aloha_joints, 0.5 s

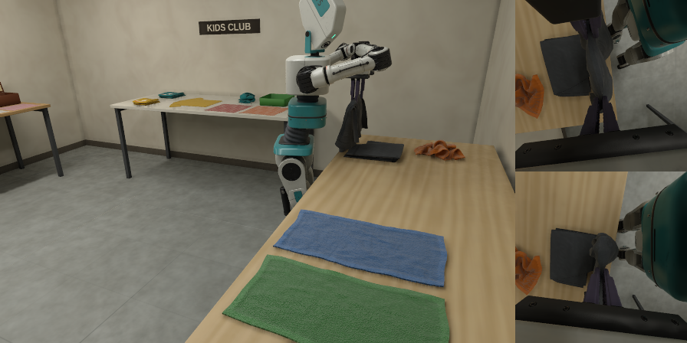R joints 106 5 -81 109 109 -94 32, 278 46 1082, 0 0 -100, -96 26 0, 7. L joints 112 53 -89 129 -67 96 -27, 318 191 1082, 0 0 -100, -97 26 0, 8. Torso joints 400. Base. Camera 117 -1894 1436, -17 92 -36, 98 17 -3
[1.960, 0.928, -1.549, 2.257, -1.173, 1.677, -0.480, 0.06, 1.848, 0.081, -1.412, 1.911, 1.896, -1.640, 0.560, 0.06, 0.400, 0.000, 0.000, 0.000]

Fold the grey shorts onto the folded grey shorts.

[1.857, 0.886, -1.645, 2.207, -1.334, 1.582, -0.515, 0.05, 1.768, 0.124, -1.524, 1.906, 1.782, -1.570, 0.481, 0.03, 0.399, 0.000, 0.000, 0.000]
